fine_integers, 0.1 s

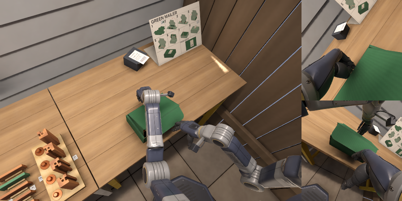R 384 3 105, -8 12 -99, 97 22 -5, 96, tips 15 -10 124, 21 103 125, 4 100 126, -12 104 121, -28 101 104. L 653 69 75, -3 1 -100, -98 21 3, 0, tips 11 -51 118, 20 -46 124, 1 -53 127, -13 -47 122, -28 -50 110. Base. Camera 228 298 896, 44 -26 -86, -40 -91 7
38402,255,10457,-18782,-23387,-705,9600,1546,-1041,12359,2136,10334,12506,397,9969,12591,-1244,10438,12136,-2780,10127,10398,65317,6923,7532,19645,-24296,-385,0,1068,-5083,11790,2035,-4604,12393,105,-5345,12729,-1271,-4733,12183,-2756,-4962,10965,0,0,0

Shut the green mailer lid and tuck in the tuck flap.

40116,692,10241,-18848,-23517,-1073,9600,1612,-1111,12366,2146,10314,12485,406,11120,12403,-1243,10382,12125,-2804,10239,10378,65069,6760,7388,19584,-24293,-428,0,1703,-7304,10475,1927,-2980,11557,486,-3805,11946,-1268,-4712,12180,-2756,-4942,10962,8,2,0
